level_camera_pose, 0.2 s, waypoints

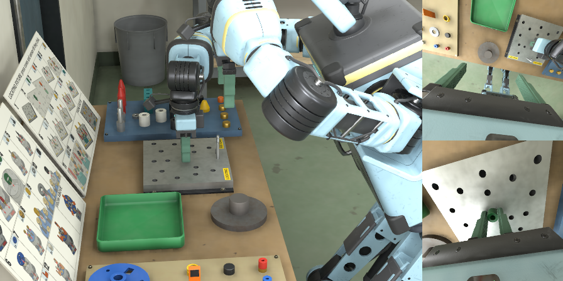R -66 833 1517, 0 100 0, -9 0 100, 22. L 28 574 1320, 0 100 0, -9 0 100, 110. Base. Camera 855, 0 46 89, 100 0 0
R484708629500600500491500600022 L507643580500600500491500600110 B500500500

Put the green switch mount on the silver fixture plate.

R484708629500600500491500600032
